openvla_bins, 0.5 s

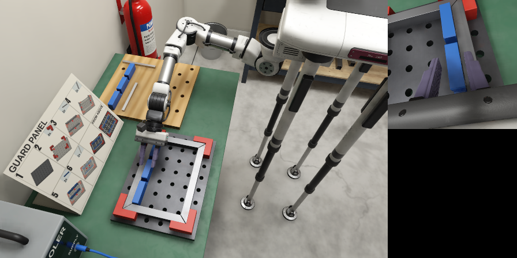R -170 124 1037, -18 98 6, -97 -19 13, 35. Base. Camera 999, 0 -58 -82

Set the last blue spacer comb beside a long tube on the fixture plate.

106 54 147 128 128 128 81 128 128 128
